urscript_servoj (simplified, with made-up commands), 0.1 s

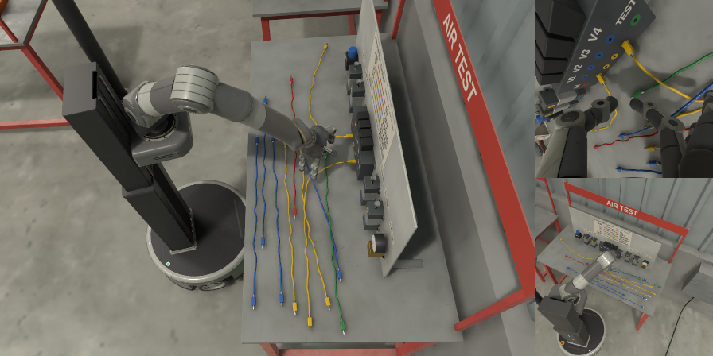R joints 54 45 35 114 34 12 76, 638 -127 123, 49 29 -82, -67 -47 -57, 20, tips 0 -23 176, 30 125 156, 0 20 178, -30 125 157. Torso joints 871. Base. Camera 342 -923 1368, 3 50 -87, 97 -21 -8
servoj([0.9415, 0.7885, 0.6064, 1.9924, 0.5860, 0.2143, 1.3241])
rq_move(221)
set_thumb([0.000, -0.023, 0.176])
set_index([0.030, 0.125, 0.156])
set_middle([0.000, 0.020, 0.178])
set_ring([-0.030, 0.125, 0.157])
set_torso([0.871])
set_base([0.000, 0.000, 0.0000])

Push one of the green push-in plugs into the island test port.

servoj([0.8417, 0.7867, 0.4905, 1.9277, 0.5826, 0.3692, 1.4161])
set_index([0.030, 0.126, 0.156])
set_ring([-0.030, 0.125, 0.156])
